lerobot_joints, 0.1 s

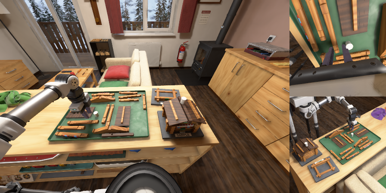R joints -94 103 88 103 76 89 -101, 610 325 74, 0 0 -100, 100 2 0, 27. Torso joints 531. Base. Camera 254 -1 530, 74 -1 -67, -2 -100 0
{"j1.pos": -94.0, "j2.pos": 103.3, "j3.pos": 87.8, "j4.pos": 103.4, "j5.pos": 76.3, "j6.pos": 89.2, "j7.pos": -100.9, "grip.pos": 25, "t1.pos": 531.1, "forward.pos": 0.0, "left.pos": 0.0, "turn_left.pos": 0.0}

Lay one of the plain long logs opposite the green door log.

{"j1.pos": -96.0, "j2.pos": 102.0, "j3.pos": 88.6, "j4.pos": 100.1, "j5.pos": 78.0, "j6.pos": 89.6, "j7.pos": -96.1, "grip.pos": 25, "t1.pos": 529.2, "forward.pos": 0.0, "left.pos": 0.0, "turn_left.pos": 0.0}
